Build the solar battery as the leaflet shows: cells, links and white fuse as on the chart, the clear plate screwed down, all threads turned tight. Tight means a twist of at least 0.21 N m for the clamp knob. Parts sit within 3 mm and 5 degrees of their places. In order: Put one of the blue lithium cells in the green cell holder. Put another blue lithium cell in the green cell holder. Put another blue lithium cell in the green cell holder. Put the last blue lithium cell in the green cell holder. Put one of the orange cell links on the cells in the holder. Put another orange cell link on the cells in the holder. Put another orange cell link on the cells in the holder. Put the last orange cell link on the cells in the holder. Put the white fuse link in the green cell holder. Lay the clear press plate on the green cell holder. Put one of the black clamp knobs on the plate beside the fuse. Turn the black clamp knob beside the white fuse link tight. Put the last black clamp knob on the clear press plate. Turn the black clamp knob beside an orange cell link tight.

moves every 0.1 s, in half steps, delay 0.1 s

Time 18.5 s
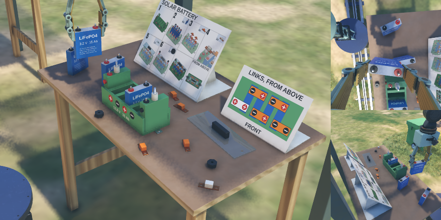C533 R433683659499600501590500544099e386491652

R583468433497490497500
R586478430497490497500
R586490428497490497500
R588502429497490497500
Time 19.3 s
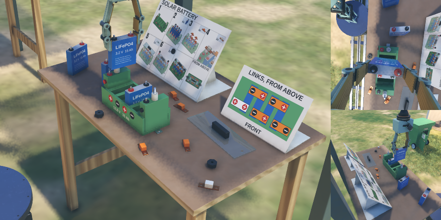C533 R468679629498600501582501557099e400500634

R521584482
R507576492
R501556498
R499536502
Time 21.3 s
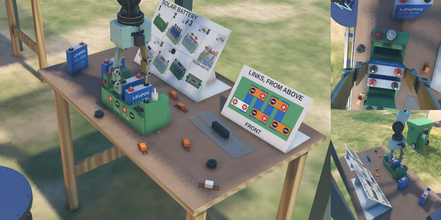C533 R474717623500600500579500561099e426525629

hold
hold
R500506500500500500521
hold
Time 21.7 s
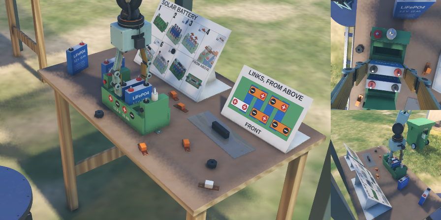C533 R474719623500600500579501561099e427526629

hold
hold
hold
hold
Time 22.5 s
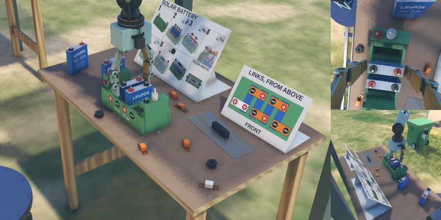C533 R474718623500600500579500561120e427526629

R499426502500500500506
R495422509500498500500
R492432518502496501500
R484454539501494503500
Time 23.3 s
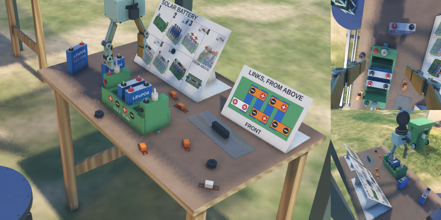C533 R467698638501600499575500566126e412510639

R457516593502494501500
R458520591502494501500
R459526587502494501500
R465528575504494501500
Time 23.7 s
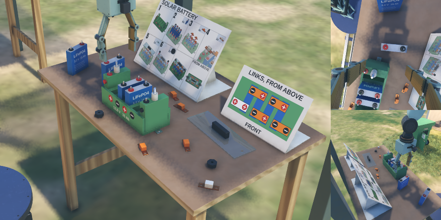C533 R459702659501600498572500569126e411509653

R470524562504494501500
R481518542
R489512526503498503500
R494506511
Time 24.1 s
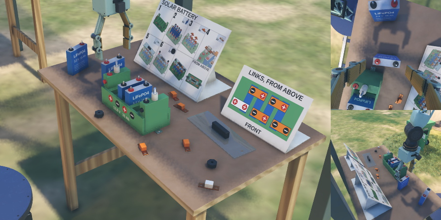C533 R454707671501600499570500572126e412512664

hold
hold
hold
R500508500
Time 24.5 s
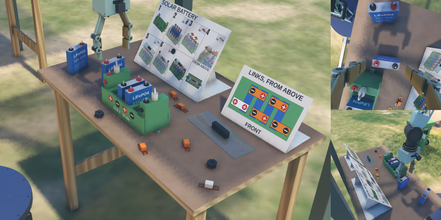C533 R453708671500600500569500572126e413512664

R500518500
R501534498
R499544497
R500546500
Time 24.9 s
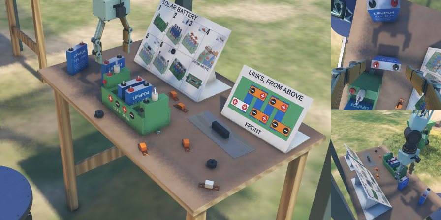C533 R453713671499600500569500572126e416515664

R500540500
R498528499
R500520500501500498460
R499510502501500498460
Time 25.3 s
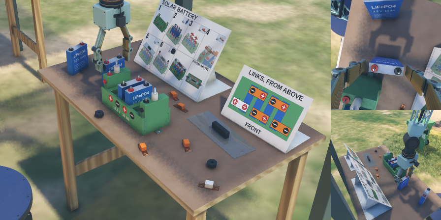C533 R453721671499600500569500572126e422522665

R500504500501500498460
R500502500500500500460
R500500500500500500460
R500500500500500500490
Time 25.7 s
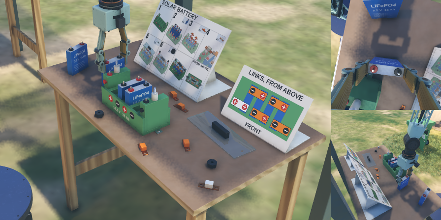C533 R453722671500600500569500572099e423523666

R500500500500500500490
R500500500500500500490
hold
hold
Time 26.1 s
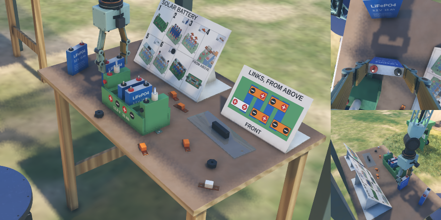C533 R453722671500600500569500572099e423523666

hold
hold
R500488500
R501472498
R503446492500502500500
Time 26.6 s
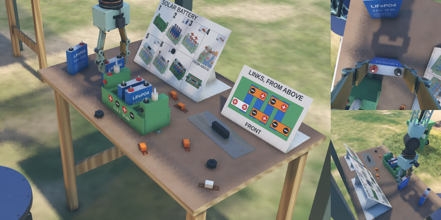C533 R453721671500600500569500572099e423523665

R506422483500504500500
R509406474499504502500
R514402467500504500500
R515404463500506500500
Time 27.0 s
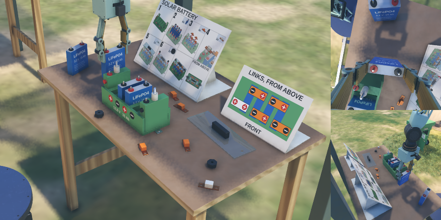C533 R454706668500600500571500570099e412511661

R515406463500506500500
R516406461498504499500
R516412459497504501500
R519432452498506499500
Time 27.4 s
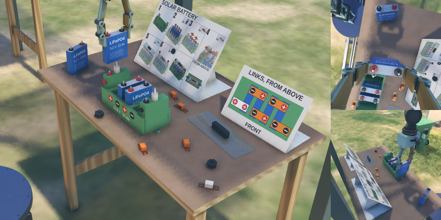C533 R457686660500600501573499568099e398499653

R525456441498506499500
R530482426
R533500418498504499500
R528522425498506499500
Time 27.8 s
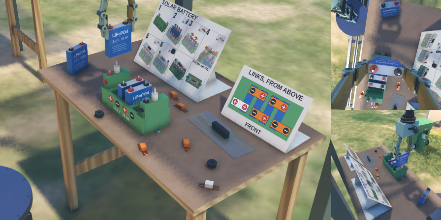C533 R462675647500600501576500565099e393495645

R522540442499506497500
R514566465496504499500
R507584479496504499500
R505584493
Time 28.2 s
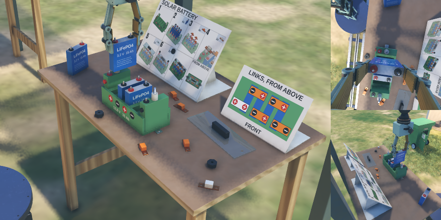C533 R466684633499600501578500562099e402502637

R499568497
R497544501
R499528502
hold
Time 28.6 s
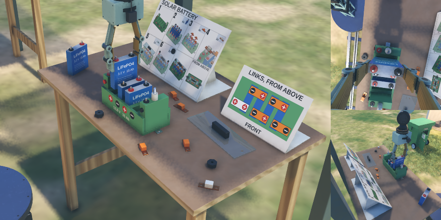C533 R467700632500600500579500561099e412510636

hold
hold
hold
R499504502
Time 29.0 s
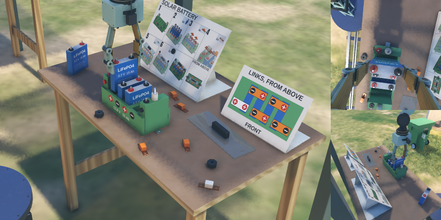C533 R467701632500600500579500561099e414511636

R499510502500502500500
R502514501
R500514500
R500518500
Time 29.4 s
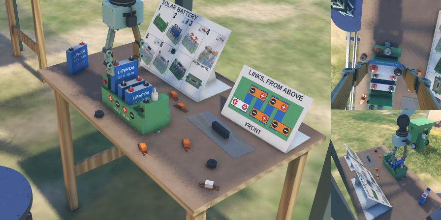C533 R467704633500600500579500561099e415513636

R500526500
R500536500
R500542500
R500540500
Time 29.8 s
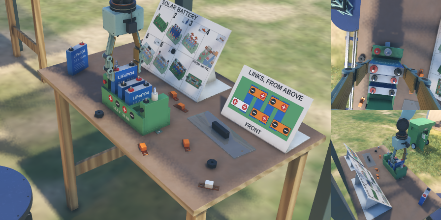C533 R467710633500600500579500561099e420517636

R497536501
R500528500
R500516500
hold
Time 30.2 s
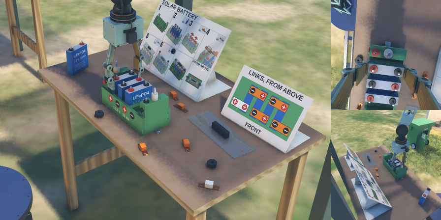C533 R467719633500600500579500561099e425524635

R500504500
hold
hold
R500508500500500500521
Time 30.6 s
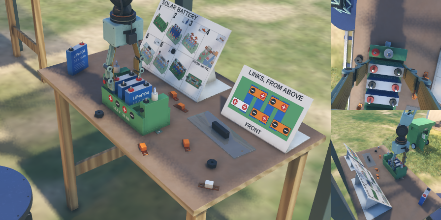C533 R467719632500600500579500561099e426524635

hold
hold
hold
hold
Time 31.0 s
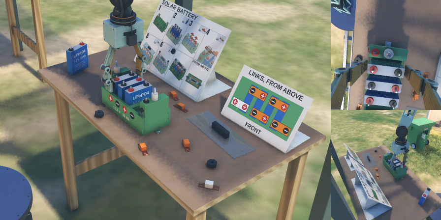C533 R467720632500600500579500561120e426525635

hold
R500492500
R500478500
R499452502500500500506
